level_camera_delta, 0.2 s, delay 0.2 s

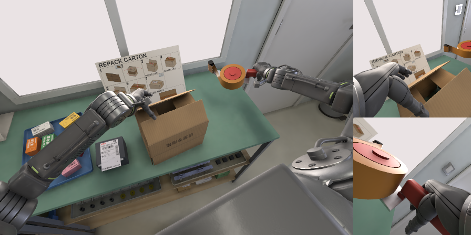R 357 527 632, -1 91 42, -13 -41 90, 12, tips -4 0 103, 16 26 78, 4 23 71, -7 19 67, -16 23 66. L -89 459 392, 47 86 19, 24 9 -97, 81, tips 13 11 103, 18 -89 104, 4 -90 105, -10 -90 102, -23 -85 87. Base. Head -26 53. Camera 1571, 0 80 60, 100 0 0

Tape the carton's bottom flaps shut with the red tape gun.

R453401533541432471498t499502500i500499498m500500496r499498490l504500496 L501500500500500500500t500500500i500500500m500500500l499497498 B500500500
